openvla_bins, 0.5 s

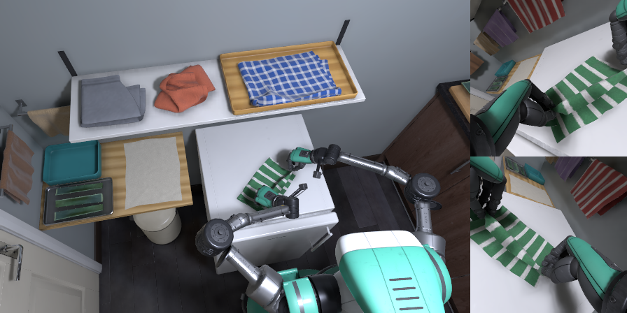R 250 51 1436, -15 49 86, -88 -46 12, 0, tips 15 37 125, 21 51 126, 4 48 126, -13 47 122, -28 49 110. L 126 176 1369, -5 37 93, 73 65 -21, 0, tips 15 -36 126, 22 -49 125, 5 -50 126, -13 -47 121, -27 -49 109. Base. Camera 1360, 4 -47 -88

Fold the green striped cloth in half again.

129 130 131 127 131 127 0 128 128 128 128 128 128 128 128 128 128 128 128 128 128 128 129 130 129 127 130 127 0 128 128 128 128 128 128 128 128 128 128 128 128 128 128 128 128 128 128
